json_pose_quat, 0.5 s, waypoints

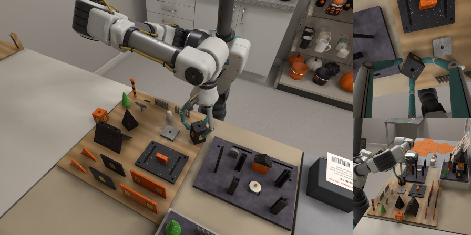R 395 56 76, 0 -1 -100, -66 -76 0, 59, tips 0 -35 200, 31 17 200, -32 18 199. Base. Camera 859 198 651, -60 -30 -74, -46 89 1
{"arm": {"position": [0.395, 0.056, 0.076], "rotation": [0.002, 0.937, -0.350, 0.003], "gripper": 0.059, "thumb": [0.000, -0.035, 0.200], "index": [0.031, 0.017, 0.200], "middle": [-0.032, 0.018, 0.199]}, "base": [0.000, 0.000, 0.000]}

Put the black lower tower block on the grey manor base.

{"arm": {"position": [0.395, 0.056, 0.072], "rotation": [0.001, 0.937, -0.350, 0.003], "gripper": 0.049, "thumb": [0.000, -0.026, 0.199], "index": [0.026, 0.015, 0.199], "middle": [-0.026, 0.015, 0.199]}}
